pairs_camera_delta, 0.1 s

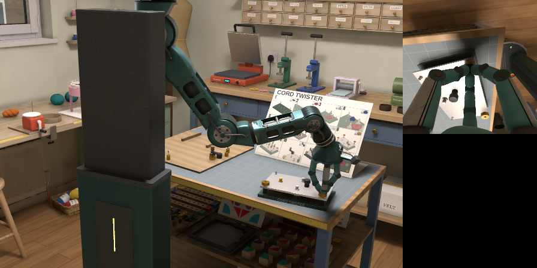R 385 172 1457, -3 95 30, -95 7 -31, 4, tips 0 -10 152, 9 5 152, -9 5 152. Base. Camera 651, 2 -96 -29

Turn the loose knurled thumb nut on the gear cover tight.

position x=+1 y=-7 z=-4 rotation rx=+0.4 ry=-24.2 rz=-7.9 grip=+2 thumb thumb_x=+0 thumb_y=-2 thumb_z=+1 index index_x=+1 index_y=+1 index_z=+1 middle middle_x=+0 middle_y=+0 middle_z=+1 | base forward=+0 left=+0 turn_left=+0.0
